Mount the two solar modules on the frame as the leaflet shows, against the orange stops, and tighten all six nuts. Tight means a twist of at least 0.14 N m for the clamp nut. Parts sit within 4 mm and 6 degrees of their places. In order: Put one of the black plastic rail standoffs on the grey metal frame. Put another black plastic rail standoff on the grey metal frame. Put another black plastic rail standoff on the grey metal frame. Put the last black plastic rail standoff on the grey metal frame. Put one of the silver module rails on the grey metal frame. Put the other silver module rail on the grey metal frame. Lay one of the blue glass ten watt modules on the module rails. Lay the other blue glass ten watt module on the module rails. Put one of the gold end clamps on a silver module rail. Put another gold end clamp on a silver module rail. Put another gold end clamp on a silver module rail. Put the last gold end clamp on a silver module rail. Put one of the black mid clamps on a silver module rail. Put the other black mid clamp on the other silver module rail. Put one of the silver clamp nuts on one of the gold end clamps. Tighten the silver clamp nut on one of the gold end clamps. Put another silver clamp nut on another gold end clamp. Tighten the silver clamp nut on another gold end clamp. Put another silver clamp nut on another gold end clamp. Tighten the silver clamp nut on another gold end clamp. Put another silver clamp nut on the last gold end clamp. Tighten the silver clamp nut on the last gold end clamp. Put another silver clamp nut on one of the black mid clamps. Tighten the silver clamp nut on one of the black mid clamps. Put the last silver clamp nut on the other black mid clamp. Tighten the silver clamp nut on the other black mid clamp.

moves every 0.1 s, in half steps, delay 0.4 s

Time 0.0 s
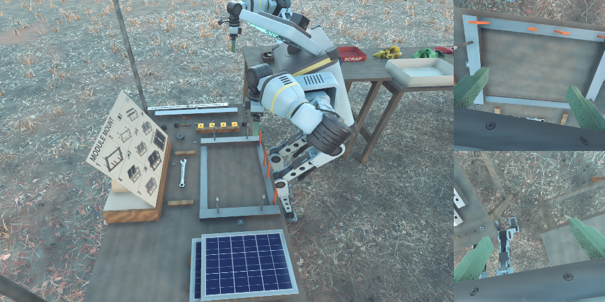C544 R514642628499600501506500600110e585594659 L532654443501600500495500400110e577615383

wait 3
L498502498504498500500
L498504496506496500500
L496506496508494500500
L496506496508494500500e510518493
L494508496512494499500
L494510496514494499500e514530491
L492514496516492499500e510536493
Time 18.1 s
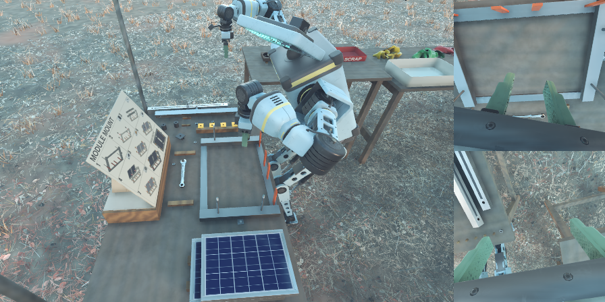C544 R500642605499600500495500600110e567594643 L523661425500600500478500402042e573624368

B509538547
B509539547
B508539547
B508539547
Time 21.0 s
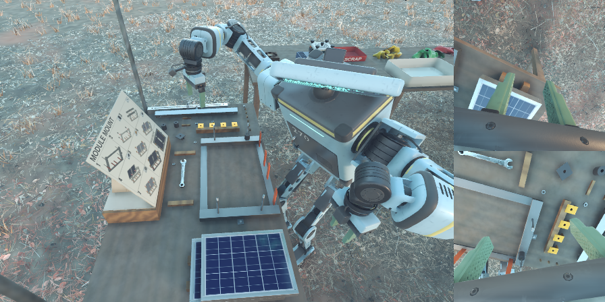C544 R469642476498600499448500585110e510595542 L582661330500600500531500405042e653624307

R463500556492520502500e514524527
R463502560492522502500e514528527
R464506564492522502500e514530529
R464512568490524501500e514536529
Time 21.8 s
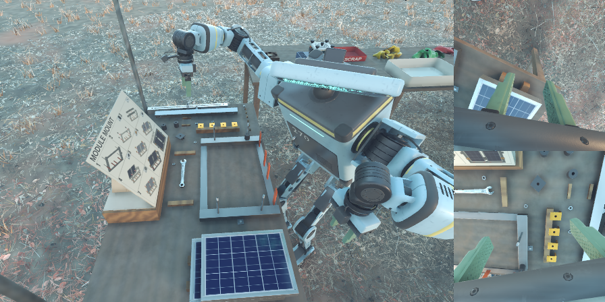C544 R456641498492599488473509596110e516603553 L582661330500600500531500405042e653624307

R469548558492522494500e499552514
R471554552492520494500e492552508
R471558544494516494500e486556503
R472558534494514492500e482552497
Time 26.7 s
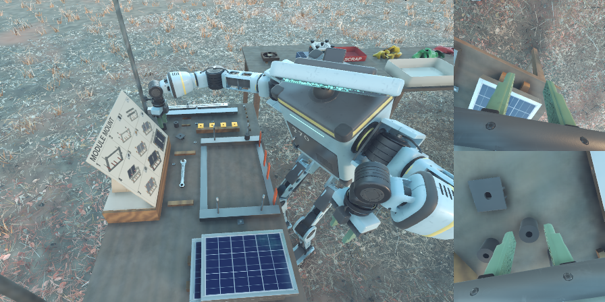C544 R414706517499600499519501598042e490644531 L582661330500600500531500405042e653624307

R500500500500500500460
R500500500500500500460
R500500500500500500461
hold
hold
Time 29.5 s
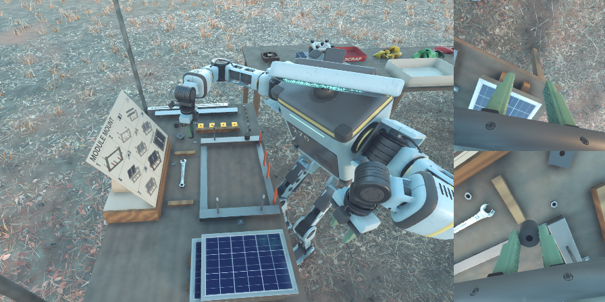C544 R460685469499600500519500598026e493637538 L582661330500600500531500405042e653624307

R516484393500502500500e474488405
R518484393e480490401
R520484395e486492401
R522486397e492492400
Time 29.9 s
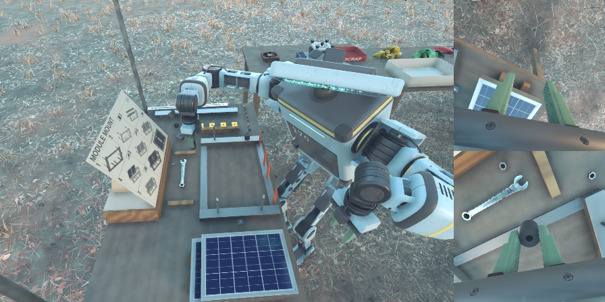C544 R465682446499600500519500598026e484638520 L582661330500600500531500405042e653624307

R526482396e500488402
R532482398e506488401
R538484400e512488403
R544484403e519488407
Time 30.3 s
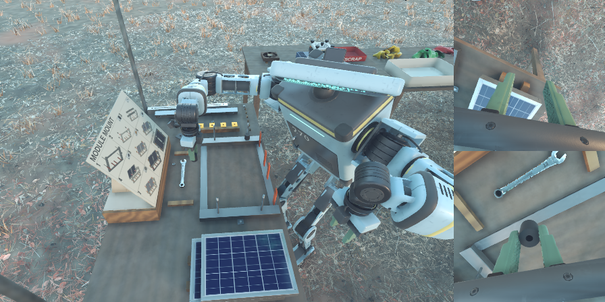C544 R468679423500600500520500598026e480635498 L582662330500600500531500405042e653624307

R553482407e525484408
R561484412
R565484420
R564488430
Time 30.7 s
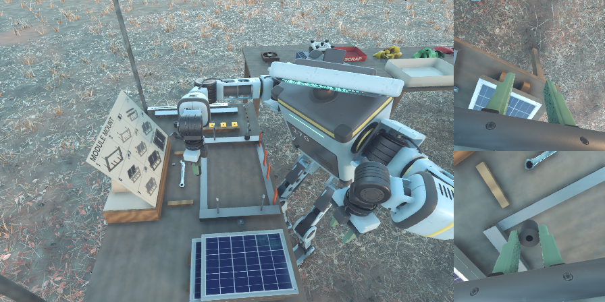C544 R475675401500600500520500598026e481633477 L582662330500600500531500405042e653624307

R545500453
R523514479
R506516494
hold
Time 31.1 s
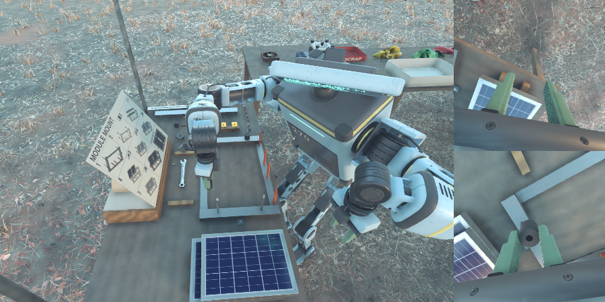C544 R488671382500600500520500598026e487630458 L582661330500600500531500405042e653624307

R500500500
hold
hold
R500504500
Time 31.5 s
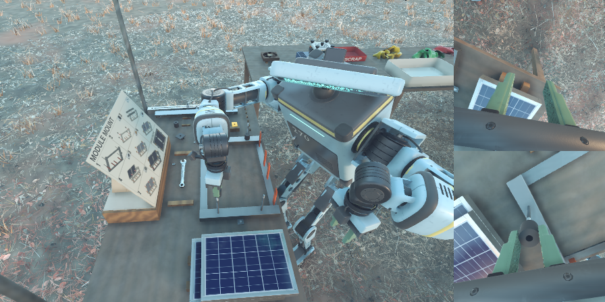C544 R494673376500600500520500598026e490631451 L582661330500600500531500405042e653624307

R500508500
R498512500
R498512500
R500512500
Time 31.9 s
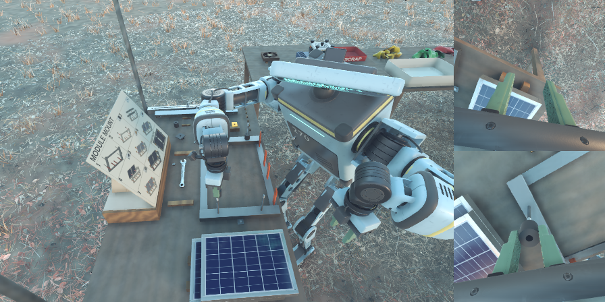C544 R494673375500600500520500598026e490631451 L582661330500600500531500405042e653624307

R500510500
R500510500
R500510500
R500512500
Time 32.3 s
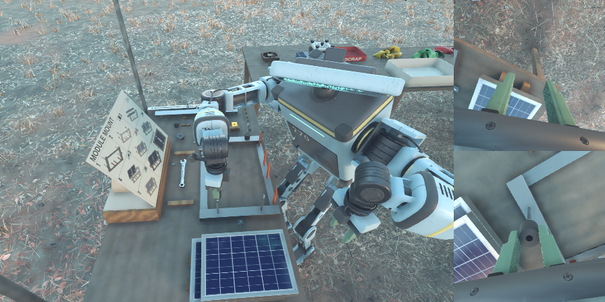C544 R494675375500600500520500598026e490632452 L582661330500600500531500405042e653624307

R500510500
R500508500
R500502500e498494504
hold
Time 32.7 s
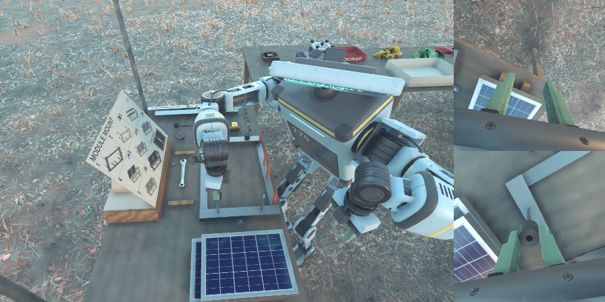C544 R494677375500600500520500598026e490634452 L582661330500600500531500405042e653624307

hold
hold
hold
R500520500
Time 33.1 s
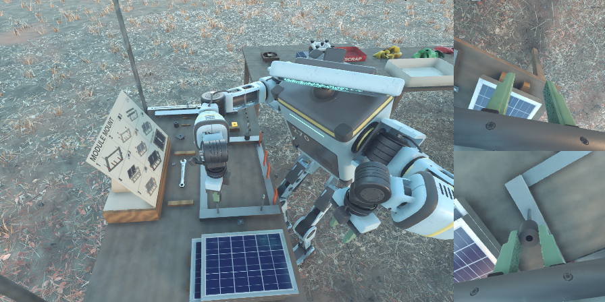C544 R494679375500600500520500598026e490634452 L582661330500600500531500405042e653624307

R500540500
R500552500
R500556500
R500558502
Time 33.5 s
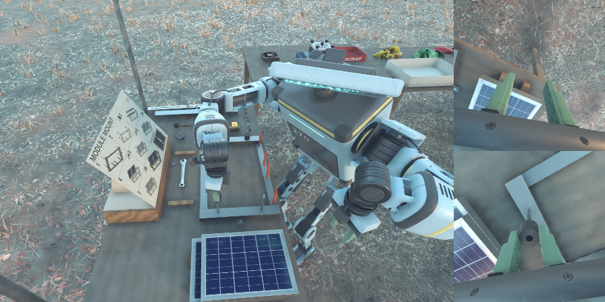C544 R494679375500600499520501598026e490633452 L582661330500600500531500405042e653624307

R500558500
R500548500
R502540500e502514502
R502526500
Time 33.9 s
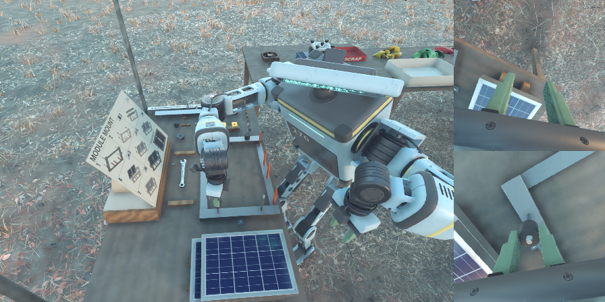C544 R494689375500600500520500598026e489639452 L582661330500600500531500405042e653624307

R500516500
R500510500500500500500
hold
hold
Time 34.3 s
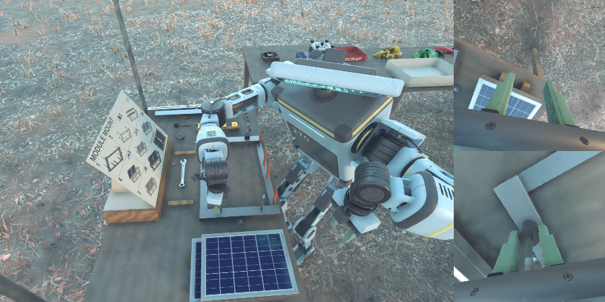C544 R494699375500600500520500598026e490644452 L582661330500600500531500405042e653624307

R500500500500500500515
hold
hold
hold
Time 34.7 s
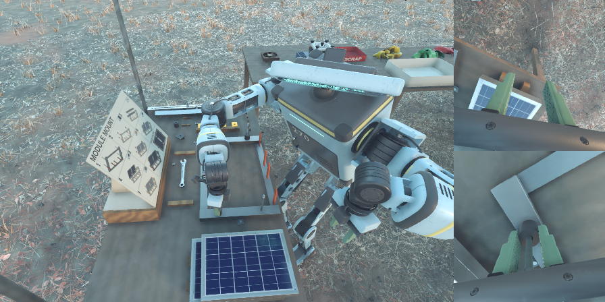C544 R494702375500600500520501598026e490645452 L582661330500600500531500405042e653624307

R500496500
R500472500
R500444500
R496414502
R490402509500498500500
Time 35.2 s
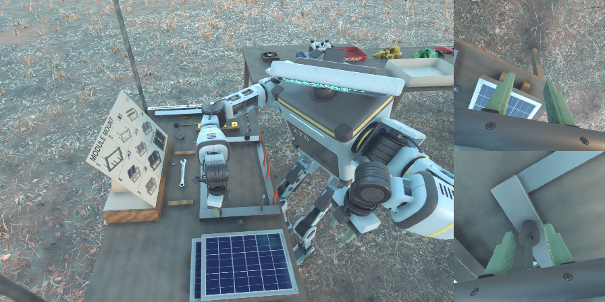C544 R494702375500600500520501598041e490645452 L582661330500600500531500405042e653624307

R471418524500490500500e487452525
R454446541500480500500
R438480562500472500500
R430502576500468500500
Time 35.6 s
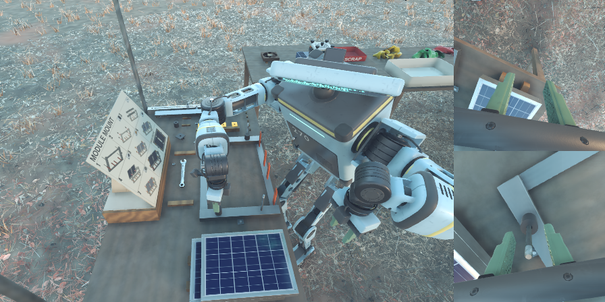C544 R494691376499600499520501598041e489640453 L582661330500600500531500405042e653624307

R433514590502466500500
R444514597502464500500
R454516603500464500500e480506601
R464516606500466498500e488504605
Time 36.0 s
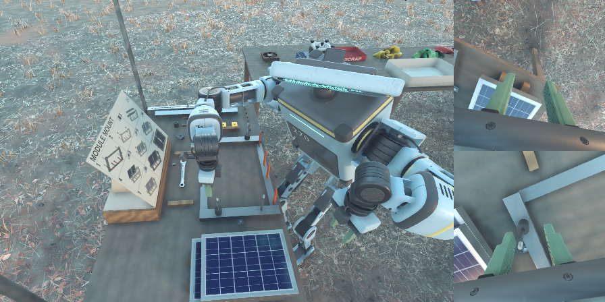C544 R485678384499600499507501600041e485633461 L582661330500600500531500405042e653624307

R470512608502468498500e494506603
R476512608500468500500e502506606
R480516611500466500500
R480508609500468500500
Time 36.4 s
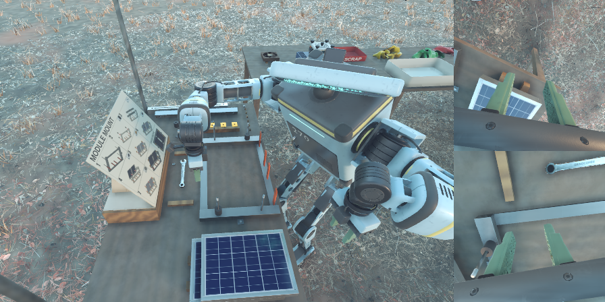C544 R472681404499600499481501598041e480636481 L582661330500600500531500405042e653624307

R480516611502468498500
R478512609502468500500
R476514610502468500500
R474514608500466500500
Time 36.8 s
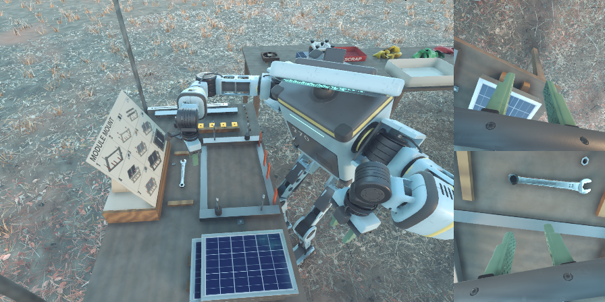C544 R467683428499600498457501590041e480637504 L582661330500600500531500405042e653624307

R466514608500466500500
R460514605500466500500
R450514597500464500500e533494552
R439514592500464500500e526492539
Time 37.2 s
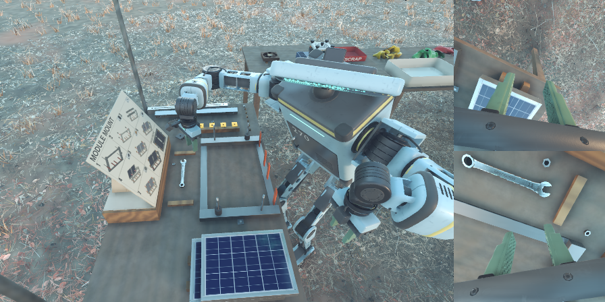C544 R462687452499600499437500578041e486639525 L582661330500600500531500405042e653624307

R425512585500464500500
R416512575502464500500
R407514560502468502500
R401514548500470502500
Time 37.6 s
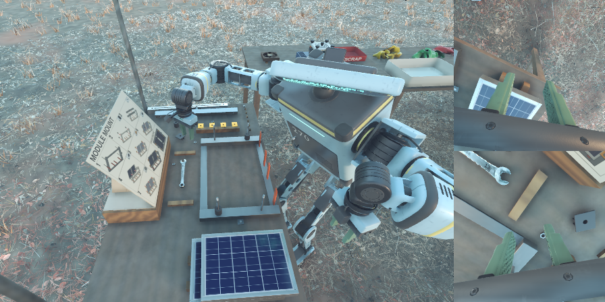C544 R454690474500600499419500559041e495639540 L582661330500600500531500405042e653624307

R400512538500472502500
R406512530500476502500
R431518518502484502500
R462524508502490502500
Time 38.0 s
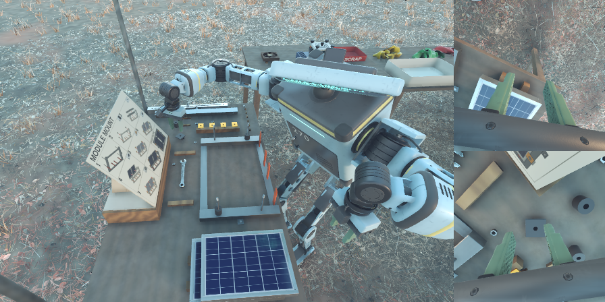C544 R436693490500600499407500537041e495639540 L582661330500600500531500405042e653624307

R486518501
hold
hold
hold
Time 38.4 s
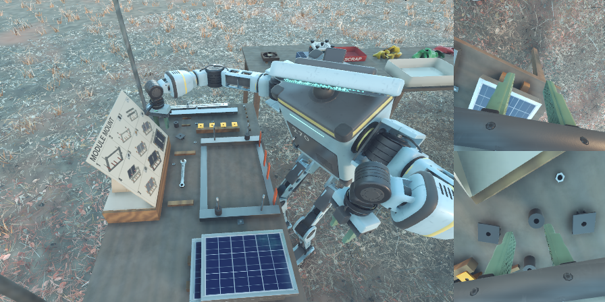C544 R418696498500600499402500521041e488641529 L582661330500600500531500405042e653624307

hold
R500518500500498500500
R500534500500494500500e500504498
R500538500
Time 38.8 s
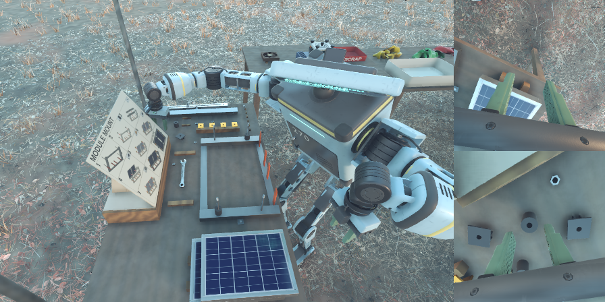C544 R416698498499600500402500519041e487642527 L582661330500600500531500405042e653624307

R500530500500498500500
R502526500
R500520500
R500512500
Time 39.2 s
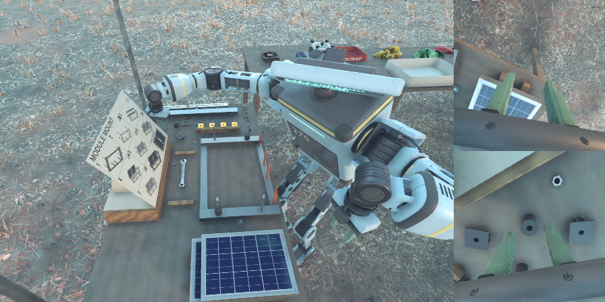C544 R416702498500600500401500517041e487642527 L582661330500600500531500405042e653624307

hold
hold
R500500500500500500460
R500500500500500500460
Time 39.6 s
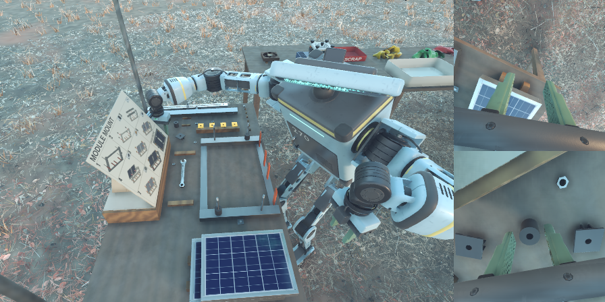C544 R416707498500600500401500516041e487644526 L582661330500600500531500405042e653624307

R500500500500500500460
R500500500500500500472
hold
hold
hold
